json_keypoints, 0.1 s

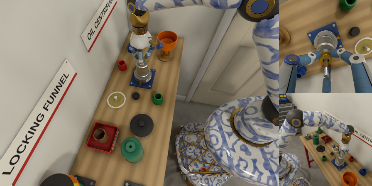R 471 -321 153, 0 0 -100, 93 38 0, 28, tips 0 -21 145, 21 8 146, -17 14 146. Base. Camera 474 164 665, 3 -51 -86, -100 4 -6
{"arm": {"points": [471.1, -320.5, 272.8, 448.8, -329.5, 152.9, 492.9, -311.5, 152.8], "thumb": [0.0, -20.8, 145.0], "index": [21.0, 7.6, 145.9], "middle": [-17.1, 14.4, 145.7]}, "base": [0.0, 0.0, 0.000]}

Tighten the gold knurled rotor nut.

{"arm": {"points": [471.1, -320.5, 300.6, 444.5, -331.4, 180.6, 497.3, -309.8, 180.5], "thumb": [0.0, -29.8, 146.0], "index": [27.0, 12.6, 145.9], "middle": [-24.1, 17.4, 145.7]}}
